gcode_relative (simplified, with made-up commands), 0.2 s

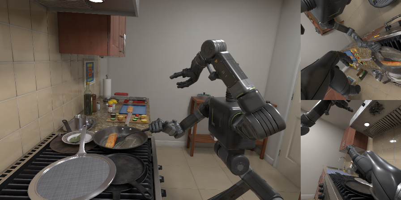R 452 143 1028, -2 93 -38, 37 36 86, 0, tips 65 95 80, 23 46 56, 5 41 54, -12 40 51, -28 41 56. L 410 200 1325, 81 -42 -40, 58 66 49, 66, tips 15 -6 124, 24 -88 125, 6 -87 126, -10 -40 66, -22 -39 60. Base. Camera 597 1024 1417, -9 -97 -22, -100 8 6

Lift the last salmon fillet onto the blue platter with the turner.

T1 G91 G1 X17.7 Y-3.5 Z-0.6 A0.0 B0.2 C-0.1 S0.0
T2 G91 G1 X0.0 Y0.0 Z0.0 A0.0 B0.0 C0.0 S66.7
